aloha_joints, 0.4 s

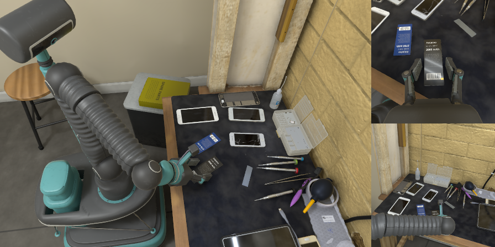R joints 53 -15 123 53 71 81, 405 -165 17, 69 35 -64, 46 -89 1, 58. Torso joints 126. Camera 301 -589 790, 8 62 -78, 99 -12 0
[0.926, -0.266, 2.152, 0.933, 1.236, 1.416, 0.60, 0.126]

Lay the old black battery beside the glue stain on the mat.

[0.925, -0.271, 2.141, 0.924, 1.243, 1.429, 0.60, 0.126]
